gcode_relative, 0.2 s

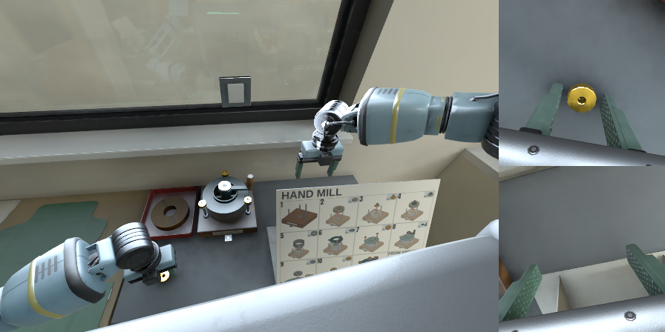R 490 -319 963, -1 -1 -100, -11 -99 1, 98. L 327 189 817, 0 0 -100, 14 -99 0, 45. Base. Head -12 45. Camera 104 -17 1437, 69 -15 -71, -21 -98 0

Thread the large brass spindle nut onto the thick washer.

T2 G91 G1 X0.2 Y0.2 Z-1.6
